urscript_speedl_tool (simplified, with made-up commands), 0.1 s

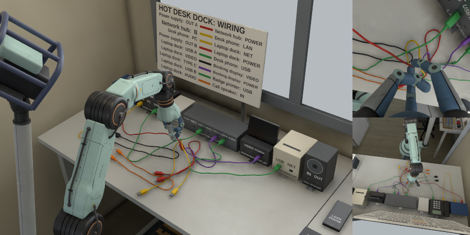R -83 1099 1418, 12 99 -7, 82 -14 -55, 15, tips 0 28 102, 9 4 147, -8 4 146. Base. Camera 1179, -4 58 81, 100 7 0

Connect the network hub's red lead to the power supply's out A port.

speedl(in_tool([0.008, -0.021, -0.038, 0.00, 0.00, 0.00]), a=5)
rq_move(253)
set_thumb([0.000, 0.000, 0.000])
set_index([0.000, 0.000, 0.000])
set_middle([0.000, 0.000, 0.000])
set_base([0.000, 0.000, 0.00])
